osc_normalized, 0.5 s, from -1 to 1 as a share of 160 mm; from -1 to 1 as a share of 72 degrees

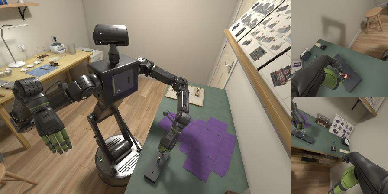R 256 -440 342, 0 0 -100, 100 0 0, 96, tips 15 -12 123, 21 106 124, 4 106 125, -13 107 122, -28 104 102. L 499 -26 95, 0 2 -100, 1 100 2, 14, tips 14 -33 124, 24 -61 125, 7 -63 125, -10 -43 56, -22 -42 51. Base. Camera 724 -485 835, -53 60 -60, 72 69 6

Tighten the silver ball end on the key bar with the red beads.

[-0.001, -0.005, -0.002, 0.000, 0.000, 0.000, -1.00, 0.000, 0.000, 0.000, 0.000, 0.000, 0.000, 0.000, 0.000, 0.000, 0.000, 0.000, 0.000, 0.000, 0.000, 0.000, -0.004, -0.007, 0.002, -0.005, -0.001, 0.508, 0.66, 0.009, 0.015, 0.001, 0.000, -0.006, 0.000, 0.000, 0.004, 0.006, 0.002, 0.014, 0.053, 0.003, 0.014, 0.033, 0.000, 0.000, 0.000]
